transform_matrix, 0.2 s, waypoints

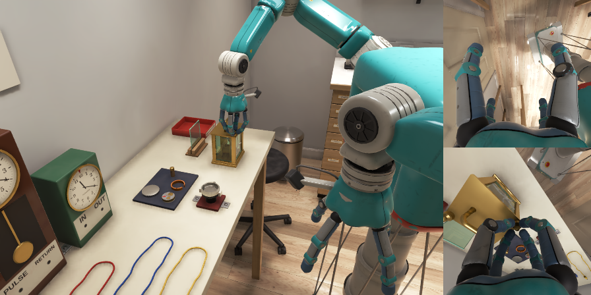R 454 -228 142, 1 0 -100, 28 96 0, 15, tips 0 -14 123, 14 0 123, 0 14 123, -14 0 123. L 299 340 234, 0 0 -100, 40 -91 0, 126, tips 0 73 123, 73 0 123, 0 -73 123, -73 0 123. Base. Camera 473 663 604, 2 -86 -51, -100 -1 -3
right matrix: -0.959 0.283 0.010 0.454 0.283 0.959 0.002 -0.228 -0.009 0.004 -1.000 0.142; gripper: 0.015; thumb: 0.000 -0.014 0.123; index: 0.014 0.000 0.123; middle: 0.000 0.014 0.123; ring: -0.014 0.000 0.123
left matrix: 0.915 0.404 -0.003 0.299 0.404 -0.915 0.000 0.340 -0.003 -0.001 -1.000 0.234; gripper: 0.126; thumb: 0.000 0.073 0.123; index: 0.073 0.000 0.123; middle: 0.000 -0.073 0.123; ring: -0.073 0.000 0.123
base: 0.000 0.000 0.000

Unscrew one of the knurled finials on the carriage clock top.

right matrix: -0.880 0.474 0.008 0.454 0.474 0.881 -0.001 -0.227 -0.008 0.003 -1.000 0.139; index: 0.013 0.000 0.123; middle: 0.000 0.013 0.123
left matrix: 0.915 0.404 -0.003 0.299 0.404 -0.915 -0.001 0.341 -0.003 0.000 -1.000 0.234
